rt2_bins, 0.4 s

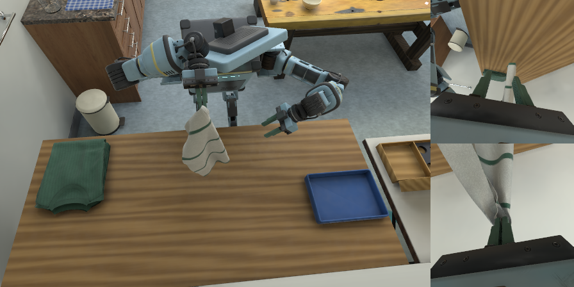R 522 -114 528, 91 0 -42, 0 100 0, 3. L 488 144 305, -1 -70 -71, 100 -1 -1, 45. Base. Camera 1017 -134 1172, -49 6 -87, 11 99 1

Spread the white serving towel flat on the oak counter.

0 128 129 174 128 128 128 242 128 128 128 128 128 128 150 128 128 128
